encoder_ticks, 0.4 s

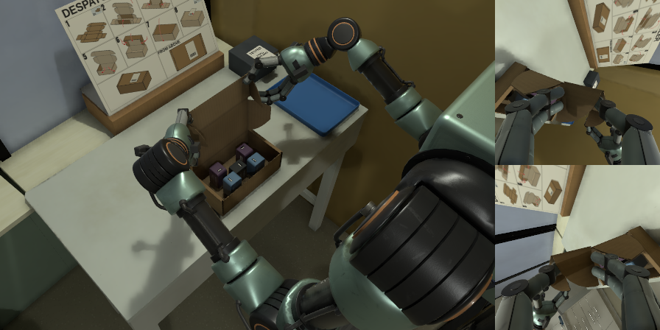R joints 11 1 104 42 -78 140, 575 -90 228, 49 65 -58, -46 -37 -81, 41, tips 0 -29 145, 12 28 147, -12 29 146. L joints 10 6 105 47 -76 142, 574 119 229, 51 -64 -58, 46 -37 81, 41, tips 0 29 146, 12 -28 147, -12 -29 147. Torso joints 761. Base. Camera 72 476 926, 41 -44 -80, -71 -70 3
2170,2058,3230,2531,1162,3645,41,0,-29,145,12,28,147,-12,29,146,2159,2121,3241,2580,1184,3662,41,0,29,146,12,-28,147,-12,-29,147,761,0,0,2048

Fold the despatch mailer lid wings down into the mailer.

2256,2121,3170,2596,1083,3505,69,0,-43,145,12,41,147,-12,42,147,2245,2181,3176,2649,1101,3516,71,0,43,145,12,-40,147,-12,-48,146,761,0,0,2048
